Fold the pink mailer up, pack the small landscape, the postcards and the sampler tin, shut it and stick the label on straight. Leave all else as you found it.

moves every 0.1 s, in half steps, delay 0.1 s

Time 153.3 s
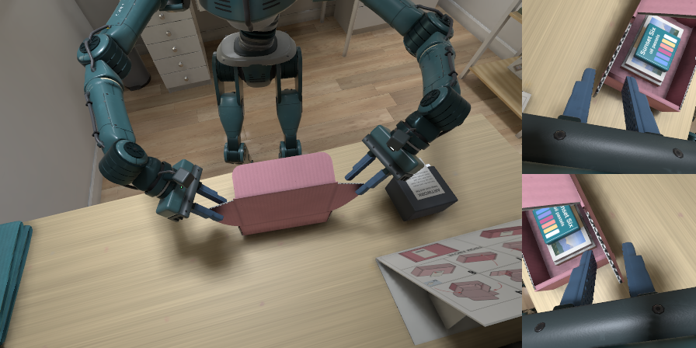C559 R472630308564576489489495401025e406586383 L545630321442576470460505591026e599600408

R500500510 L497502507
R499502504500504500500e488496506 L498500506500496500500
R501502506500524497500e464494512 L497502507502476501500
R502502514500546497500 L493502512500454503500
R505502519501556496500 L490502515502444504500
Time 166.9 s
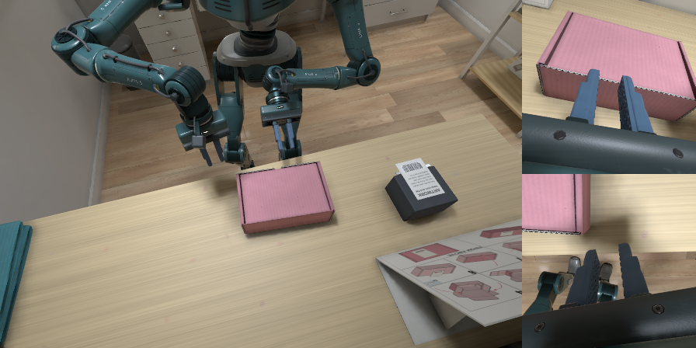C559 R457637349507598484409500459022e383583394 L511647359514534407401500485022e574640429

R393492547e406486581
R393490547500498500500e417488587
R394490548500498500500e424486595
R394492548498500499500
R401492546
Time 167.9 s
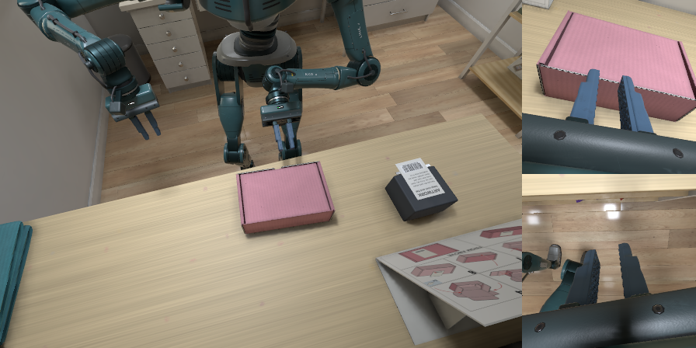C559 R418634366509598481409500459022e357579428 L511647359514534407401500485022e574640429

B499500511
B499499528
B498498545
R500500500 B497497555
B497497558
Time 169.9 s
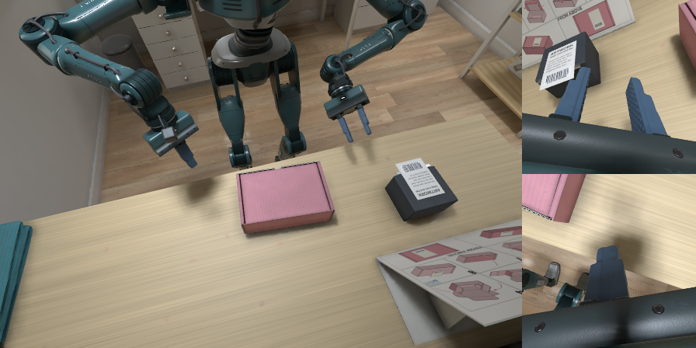C559 R448636342523594475428500431000e372581396 L564643363528534410422563500040e608614457

L599486482520532439500
L600486481522532438500
L600488481522532438500
L591488483521528442500
L557492490513518464500
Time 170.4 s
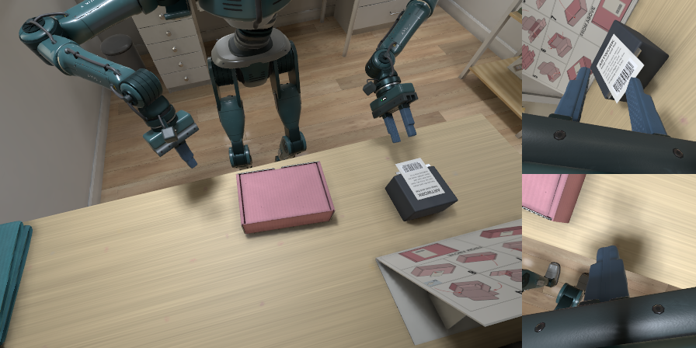C559 R448636342523594475428500431000e372581396 L591639358522539410473591533040e618594466

L518496497
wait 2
L500500500
hold
L498502499
hold
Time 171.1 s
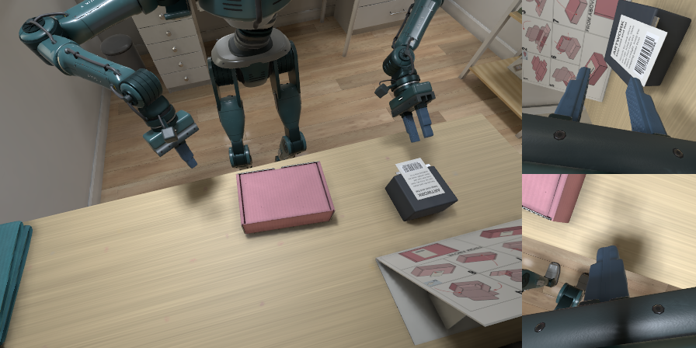C559 R448636342523594475428500431000e372581396 L598638357521541411490591539040e619590468

hold
hold
L493524505487500494494
L487548507469498491500
L482560509463498491500e480564489
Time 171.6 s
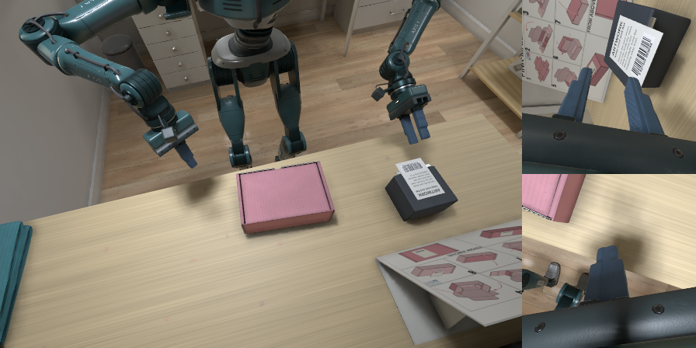C559 R448636342523594475428500431000e372581396 L597642357522534409492594533034e619592468

L481556508463498491500e477564484
L486546499468500492500
L492538488477500494500
L501522473488500496500
L506512461
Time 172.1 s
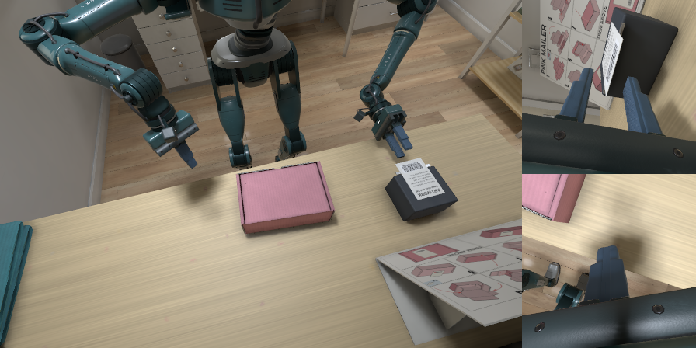C559 R448636342523594475428500431000e372581396 L594654356524506403499600506034e612608464

L509504456
L511504460
L507502475
hold
hold
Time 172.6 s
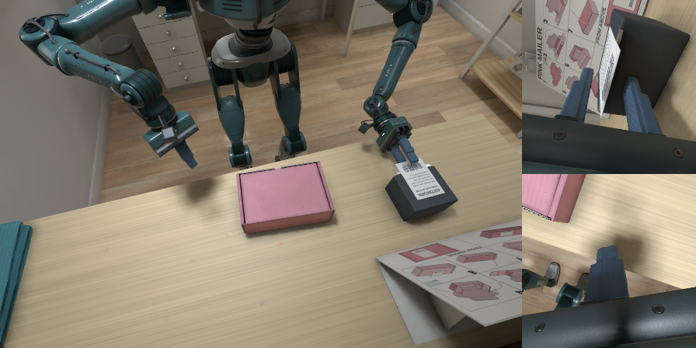C559 R448636342523594475428500431000e372581396 L596655347524505403499600505034e609612458

hold
hold
L500500500500500500466
hold
hold
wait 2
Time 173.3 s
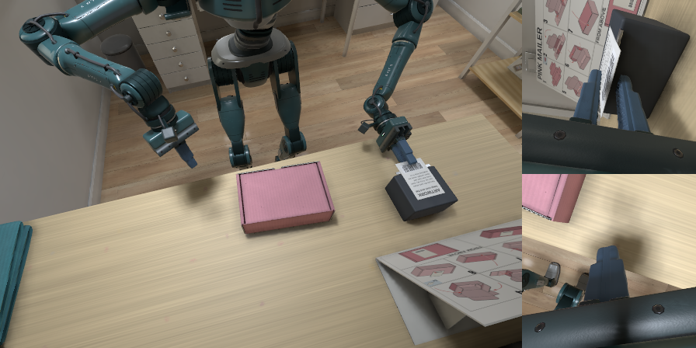C559 R448636342523594475428500431000e372581396 L596655348524506403499600505013e609612458

hold
L500500500
L499482502500500500500
L496460505498500499500
L483452505
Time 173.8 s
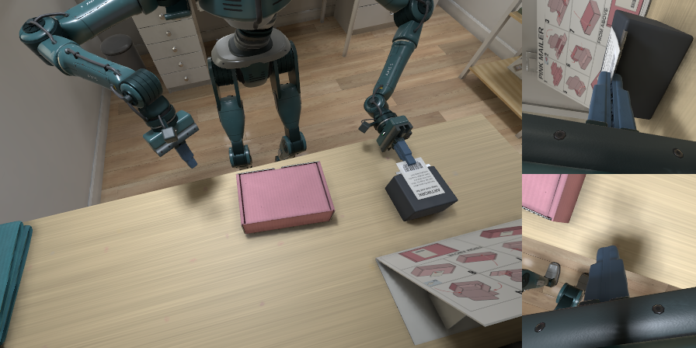C559 R449637342523594475428500431000e372581396 L596653347524505403499600505000e610612458

L468456502498502499500
L437470495
L411480493498502499500e483520471
L387488491e471534456
L374492488499504502500e459544449
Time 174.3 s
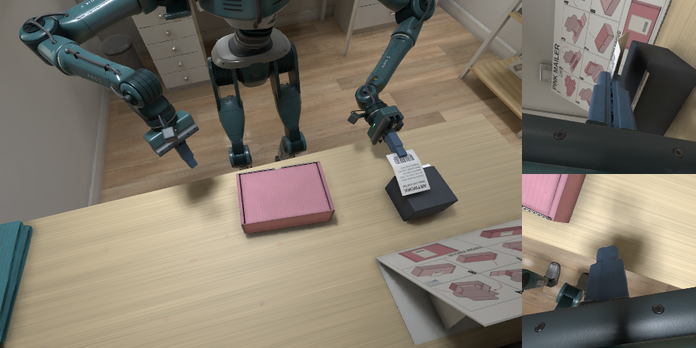C559 R448636342523594475428500431000e372581396 L583644347523504403500600504000e610611457

L369494487499504502500e449550449
L368494489500504500500e439550445
L369496490500504500500e433548446
L369494487500504500500e424546444
L371494488500504500500e417540446
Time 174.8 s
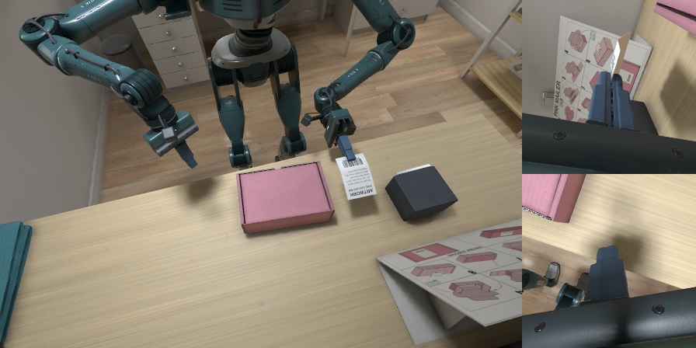C559 R448636342523594475428500431000e372581396 L548642344520503402499600503000e595624442

L368494489500504500500e410536449
L368496489500504500500e404530451
L371498488500504500500e401524457
L385504490500504500500e407518466
L404512492e416514476
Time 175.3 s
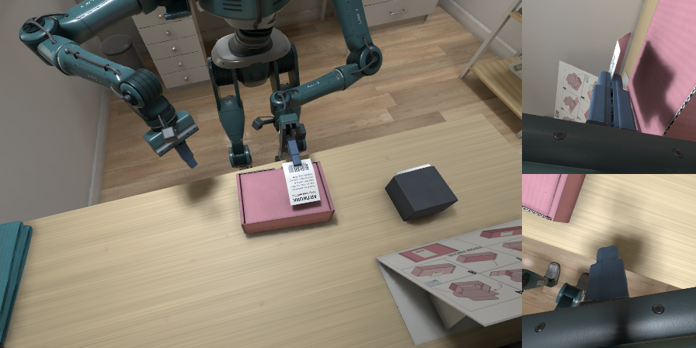C559 R448636342523594475428500431000e372581396 L513641341517503402499600503000e570633429

L444510496500502500500
L480504499
hold
hold
hold
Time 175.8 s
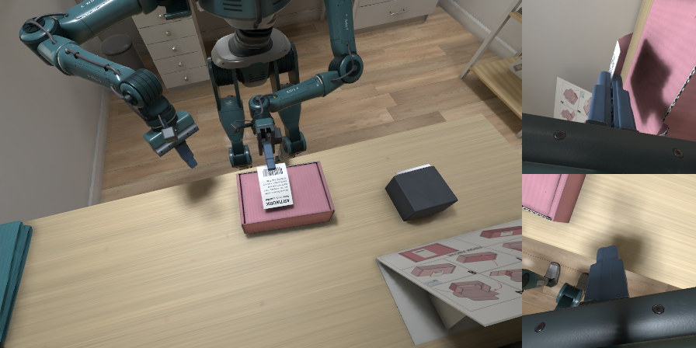C559 R449636342523594475428500431000e372581396 L500643340516503401500600503000e559635426

hold
R545504482498500496500 L503510500500502500500
R591508463495500493500 L508522499
R612512454492500494500e578518429 L511530499500502500500
R609510454492502494500e580512436 L510528498500502500500
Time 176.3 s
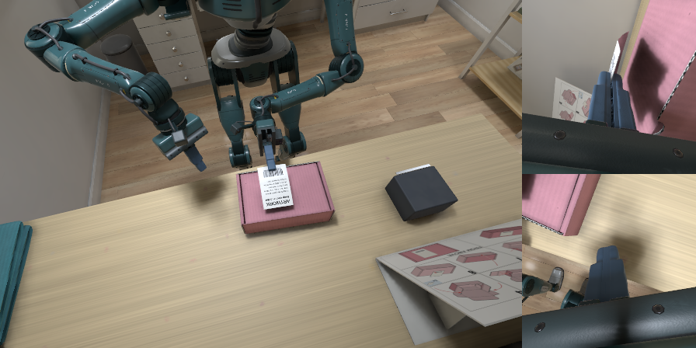C559 R458637339526593474428501431000e378583390 L501645340515503401500600503000e559635426

R606508457492502494500 L504520501
R609508457492500494500 L500516503
R610510455492500494500 L499516504
R608510456493502492500 L499514504
R597514460493502492500 L500508503
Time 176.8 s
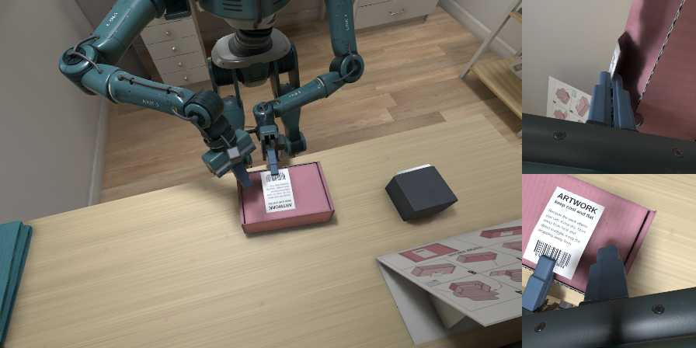C559 R487640327530590468427500431000e401588375 L502651340514503401500600503000e560636428

R584520465492500494500
R554532477
R526544490497500497500e527516499
R508548496
R501540498
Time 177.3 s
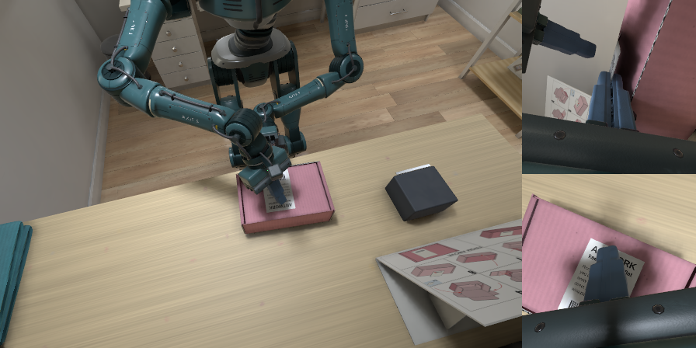C559 R505647320534587464427501432000e418593371 L502652340514503401500600503000e560637428

R500534500
R498526499
R498516499
hold
R497512500
